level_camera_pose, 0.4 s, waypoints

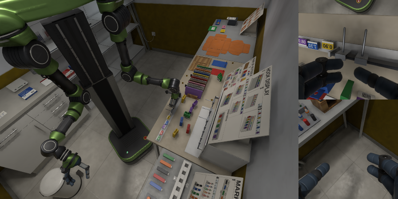R -481 801 130, 19 77 -61, -95 0 -31, 64, tips 0 -41 145, 12 40 146, -12 40 146. L 95 914 663, -14 94 -30, 48 33 81, 16, tips 0 17 129, 12 -16 131, -12 -16 130. Base. Camera 996, -9 77 63, 99 12 0
R380700283519577439405500469064t500500500i500500500m500500500 L524729416486594470548533581016t500500500i500500500m500500500 B500500500

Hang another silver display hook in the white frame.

R380700283520577439405500469064 L518734423486594469548534581016
